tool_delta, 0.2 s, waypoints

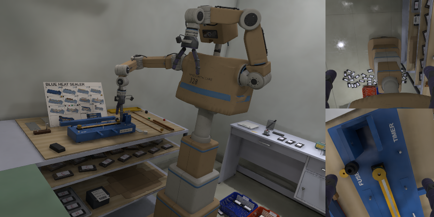R -225 475 1447, 0 100 0, 38 0 -93, 126, tips 0 -72 147, 0 72 147. L 120 76 1079, 0 100 0, -69 0 73, 126, tips 0 75 146, 0 -74 147. Base. Camera 600, 4 25 97, 99 -15 0

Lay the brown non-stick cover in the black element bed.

R500500500t500497499i500502499 L500500500 B500500500
